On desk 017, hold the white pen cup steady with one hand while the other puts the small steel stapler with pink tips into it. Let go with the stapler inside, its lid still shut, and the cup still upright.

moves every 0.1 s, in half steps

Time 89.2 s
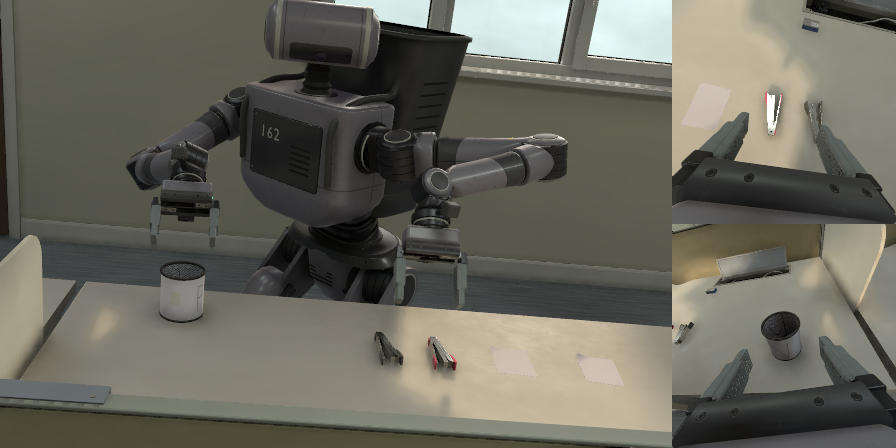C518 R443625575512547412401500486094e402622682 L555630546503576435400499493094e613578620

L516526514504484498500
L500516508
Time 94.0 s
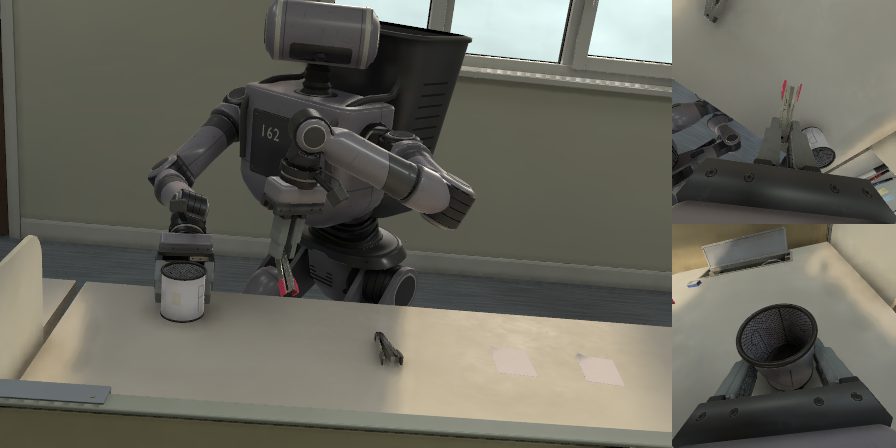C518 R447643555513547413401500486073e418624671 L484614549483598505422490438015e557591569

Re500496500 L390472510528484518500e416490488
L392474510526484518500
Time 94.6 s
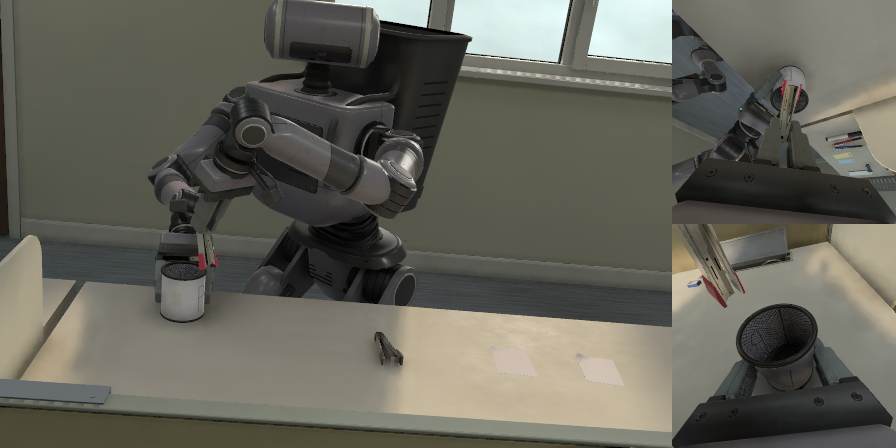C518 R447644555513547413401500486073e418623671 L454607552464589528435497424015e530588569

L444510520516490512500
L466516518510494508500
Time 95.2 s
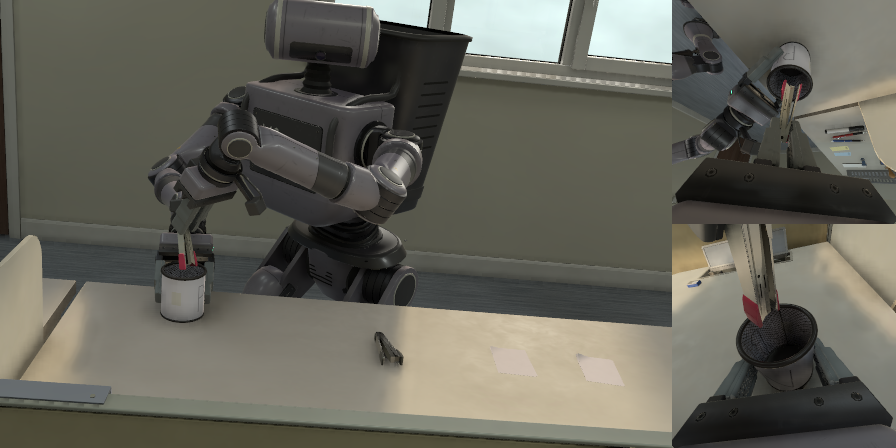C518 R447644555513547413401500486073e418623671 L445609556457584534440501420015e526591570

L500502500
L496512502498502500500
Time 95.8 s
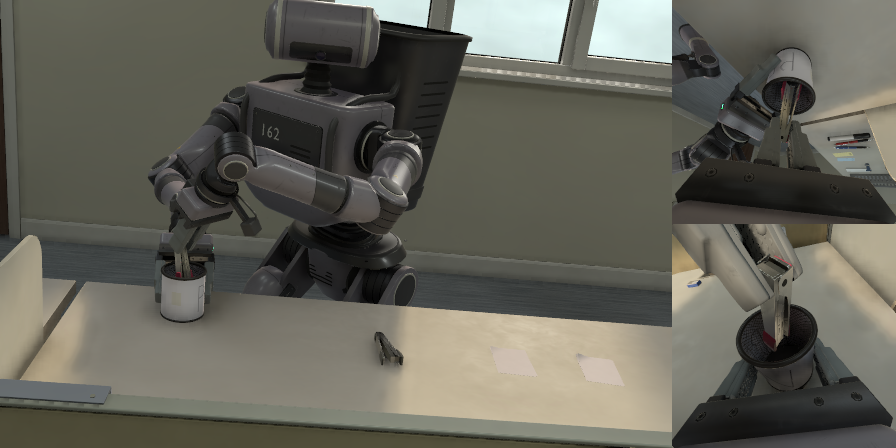C518 R447644555513547413401500486073e418623671 L444620557457584534438500421015e527596569

L502552500
L502542500
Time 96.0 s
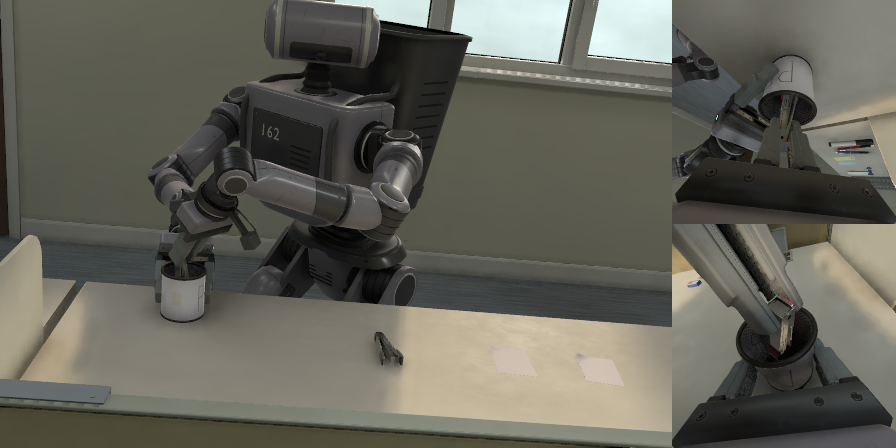C518 R447644555513547413401500486073e418623671 L444625557457584533438500421015e529599570

L500534500
L500526500
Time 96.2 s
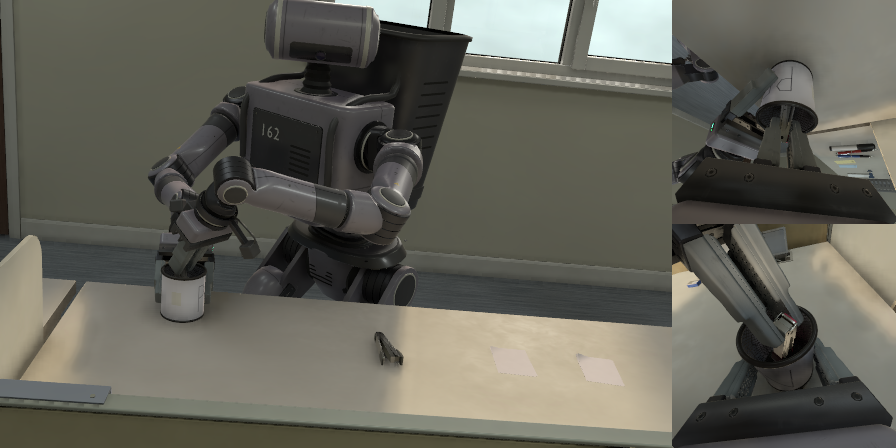C518 R447644555513547413401500486073e418623671 L444628557457584533438500421015e529601570

L500522500
L500514500
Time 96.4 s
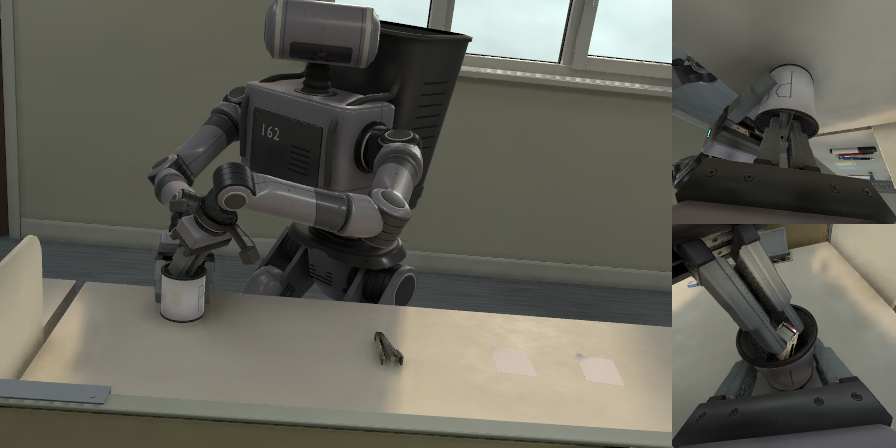C518 R447644555513547413401500486073e418623671 L444630557457584533438500421015e530602570

hold
hold
L500504500500500498511
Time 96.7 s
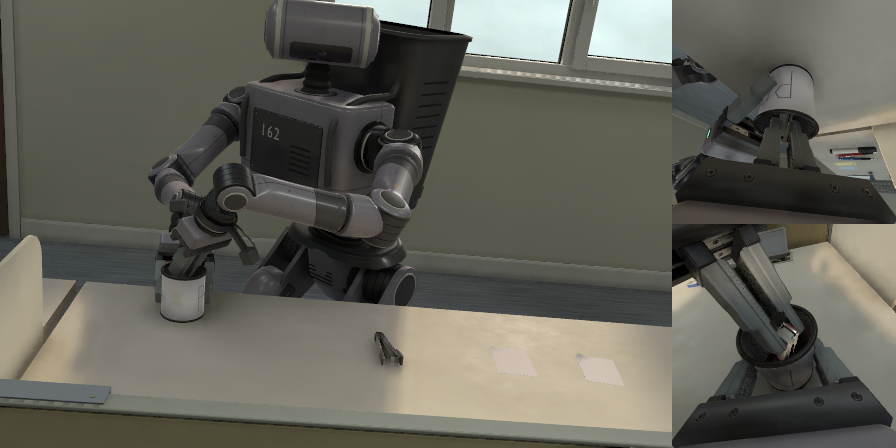C518 R447644555513547413401500486073e418623671 L444630557457584533438500421015e530602570

hold
hold
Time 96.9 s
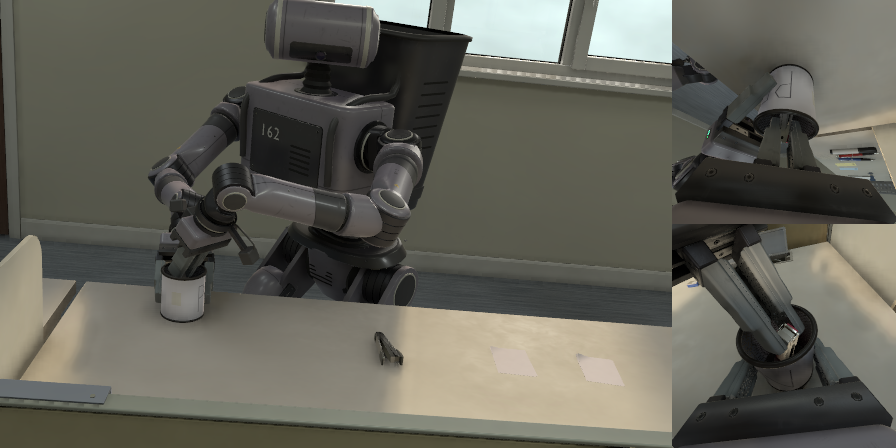C518 R447644555513547413401500486073e418623671 L444630557457584533438500421015e529602570

hold
hold
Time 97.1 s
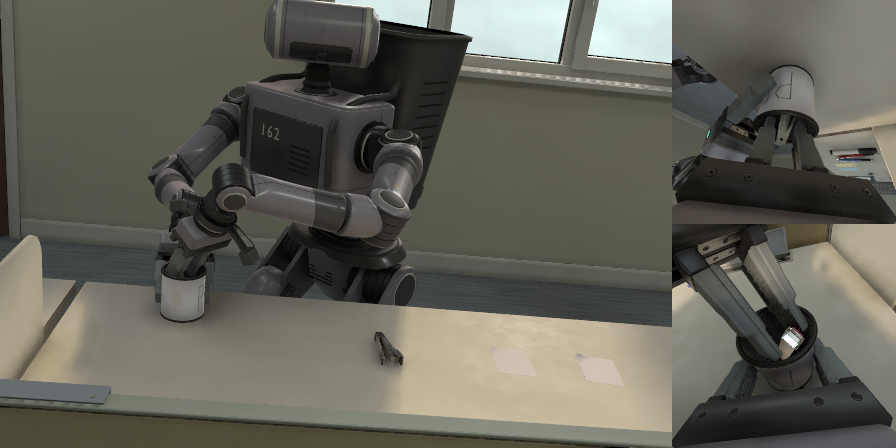C518 R447644555513547413401500486073e418623671 L444631557457584533438500421026e529602570

hold
L500490500
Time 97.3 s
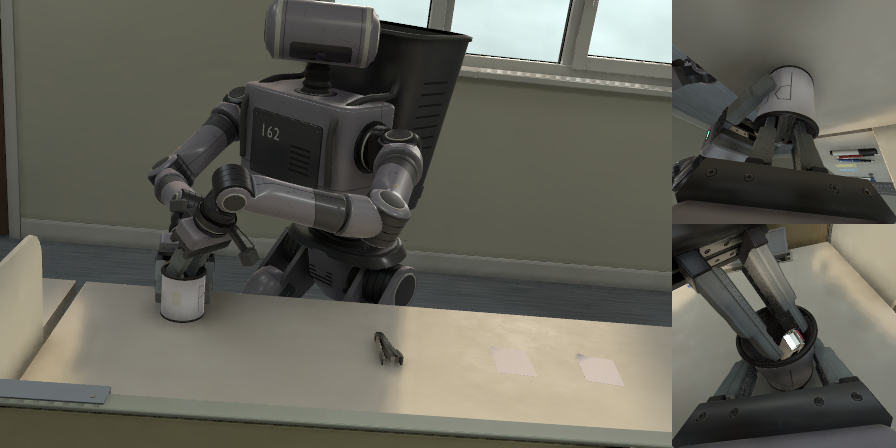C518 R447644555513547413401500486073e418623671 L444631557458584533438500421026e529602570

L500474500
L500456498
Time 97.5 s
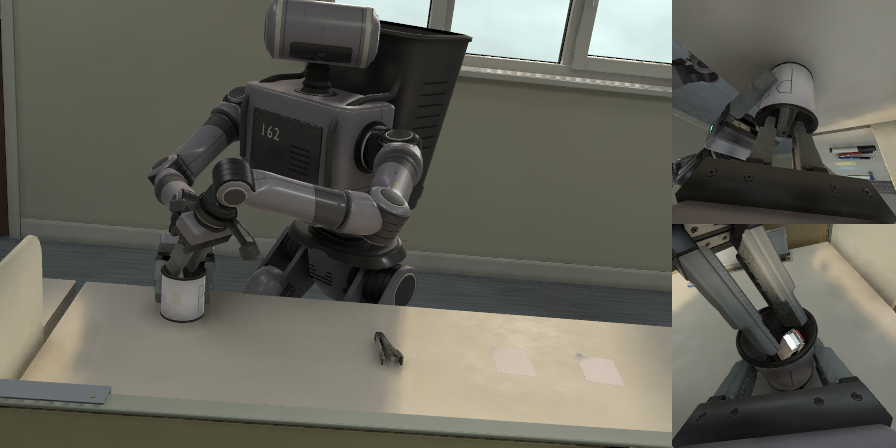C518 R447644555513547413401500486073e418623671 L444627557458584533438500421026e529601570

L502440498
L508426492
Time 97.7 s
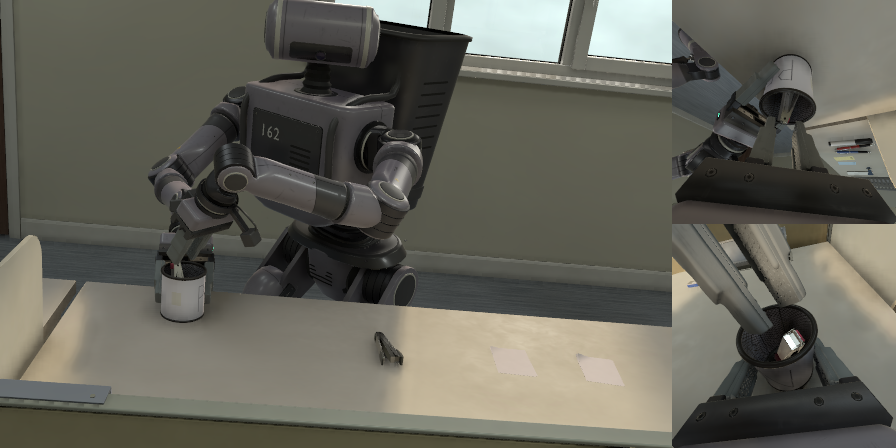C518 R447644555513547413401500486073e418623671 L444621556458584533438500421026e528598570

L520418484
L530418476
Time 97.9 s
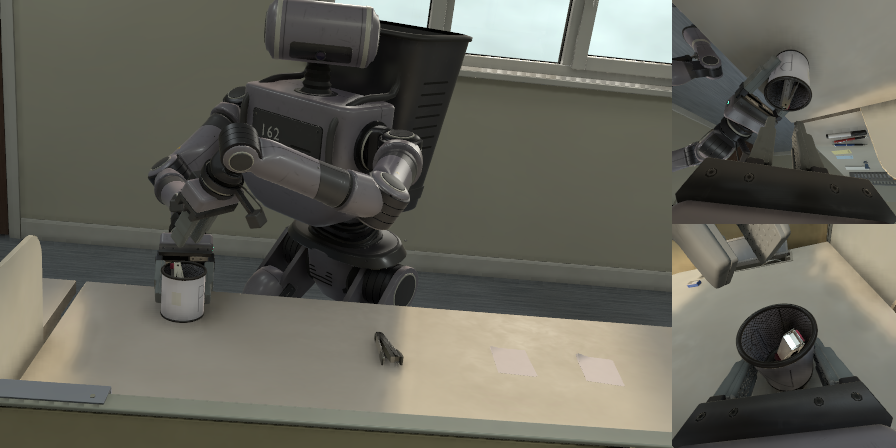C518 R447644555513547413401500486073e418623671 L447612554457584533438500422026e528594569

L534426474500498500500
L528442478
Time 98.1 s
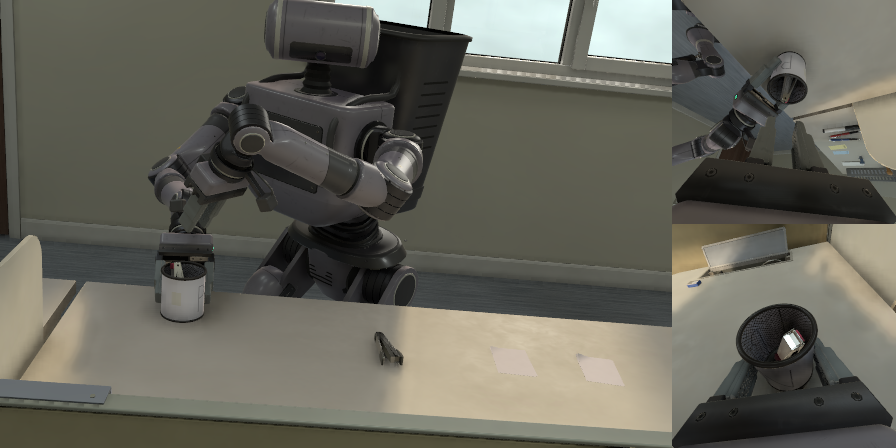C518 R447644555513547413401500486073e418623671 L451604552457584533439500421026e528589569

L522458484
L512474490
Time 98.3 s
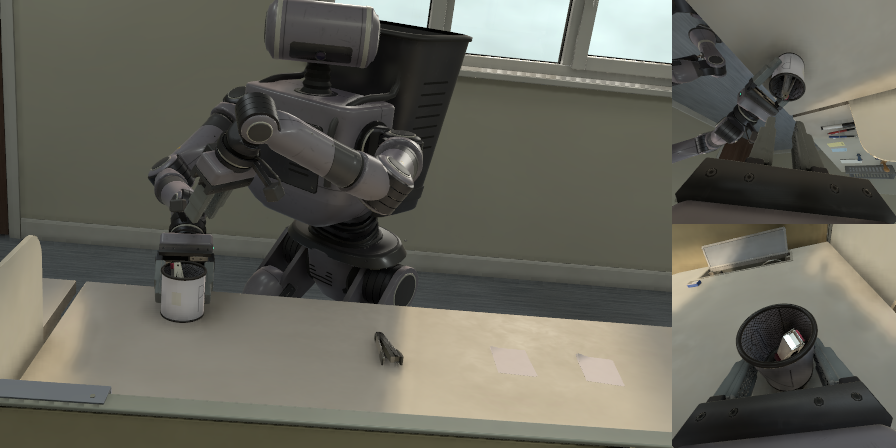C518 R447644555513547413401500486073e418623671 L453600550457584533439500421026e528586569

hold
hold
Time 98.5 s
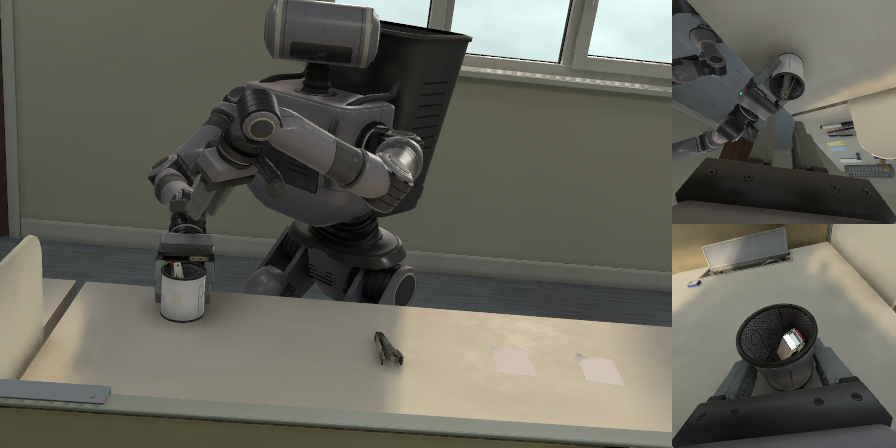C518 R447644555513547413401500486073e418623671 L453599550457584533439500421026e528586569

L500502500
hold
R500500500500500500521 L502504502496504500540
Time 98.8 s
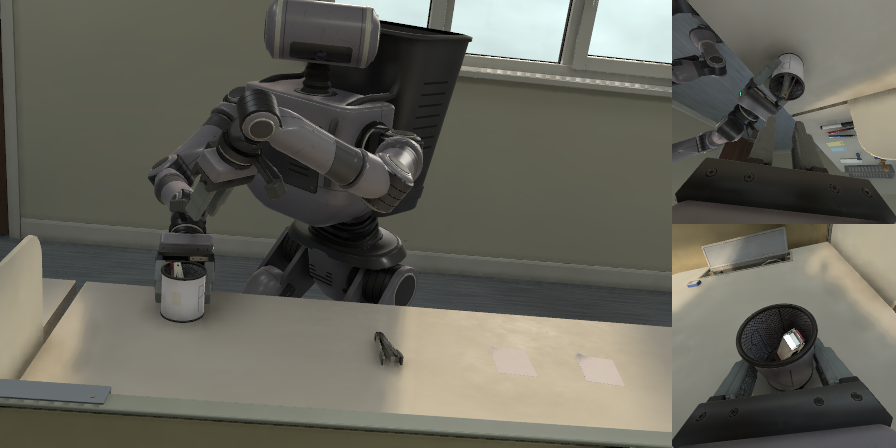C518 R447644555513547413401500486073e418623671 L453599550457584533439500421026e528586569

L504508504490510500540
L506514506480518500540
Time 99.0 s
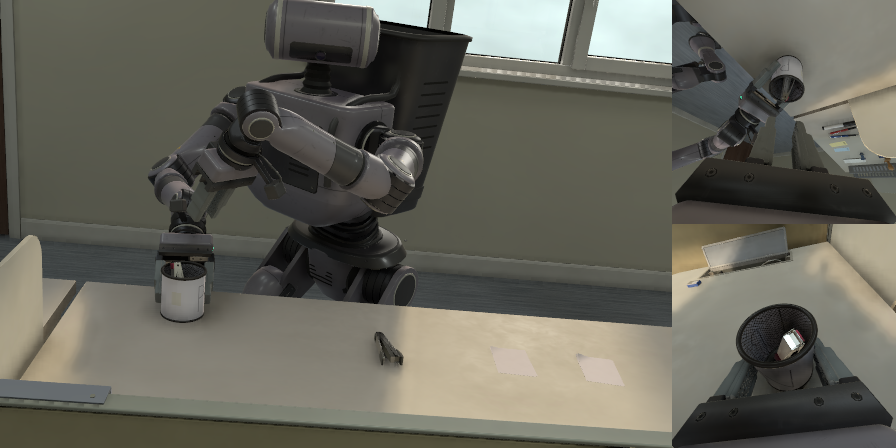C518 R447644555513547413401500486073e418623671 L453601550459586531435496424026e529586569

L510520510470526500540
L512526514462532500540
